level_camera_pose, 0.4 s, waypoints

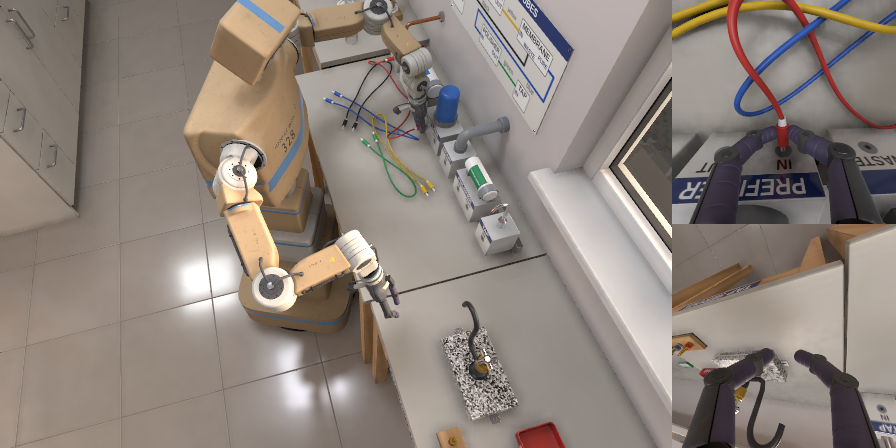R 89 1216 473, 41 88 -22, 12 19 97, 23, tips 0 -20 146, 0 20 147. L 226 1277 1191, 14 99 7, -28 -3 96, 7, tips 0 11 145, 0 -13 145. Base. Camera 1328, -5 85 52, 100 6 0
R522804368541588478512519597023t500500500i500500500 L557819548514599507472497596007t500500500i500500500 B500500500

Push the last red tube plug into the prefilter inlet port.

R522804368541588478512519597024 L557819548514599507472497596000t500468479i500546465
